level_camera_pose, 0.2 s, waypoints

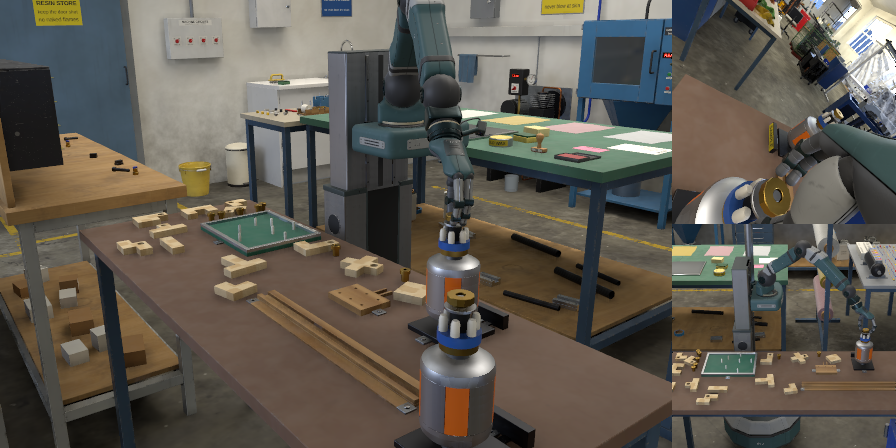R 214 329 1123, -5 100 -1, 9 0 -100, 47, tips 16 15 124, 21 78 125, 4 78 125. Base. Camera 569, -1 29 96, 100 2 0
R554582531495600499509500400047t500500500i500500500m500500500 B500500500

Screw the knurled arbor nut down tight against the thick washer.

R554582531481598493529499404048i500501500
